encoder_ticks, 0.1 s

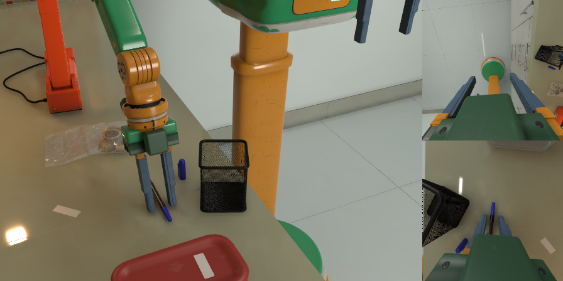R joints 9 100 -44 101 94 -38 5, 310 -411 14, 27 0 -96, 1 -100 0, 26. L joints 125 1 -94 73 -56 97 -107, 329 -23 258, 0 0 -100, 0 -100 0, 80. Torso joints 769. Camera 917 -588 563, -76 33 -56, 40 91 0
2145,3191,1547,3194,3112,1613,2103,26,3466,2058,978,2877,1413,3151,829,80,769

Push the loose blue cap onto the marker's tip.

2145,3190,1549,3194,3110,1611,2108,0,3466,2058,978,2877,1413,3151,829,80,769
